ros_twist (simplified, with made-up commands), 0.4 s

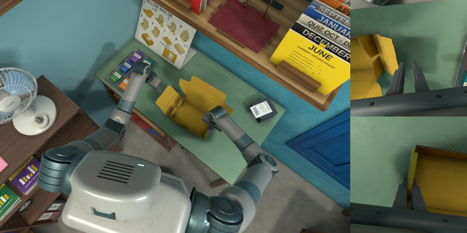R 552 -193 22, 0 0 -100, 30 95 0, 9. L 666 177 117, 12 -22 -97, 30 94 -17, 20. Base. Camera 90 -107 1369, 33 10 -94, 30 -96 0

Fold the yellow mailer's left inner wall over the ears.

right_twist: {linear: {x: 0.000, y: 0.000, z: 0.000}, angular: {x: 0.00, y: 0.00, z: 0.00}}
right_gripper: {position: 0.006}
left_twist: {linear: {x: -0.006, y: -0.024, z: -0.101}, angular: {x: -0.02, y: 0.01, z: 0.02}}
left_gripper: {position: 0.020}
cmd_vel: {linear: {x: 0.000, y: 0.000}, angular: {z: 0.000}}
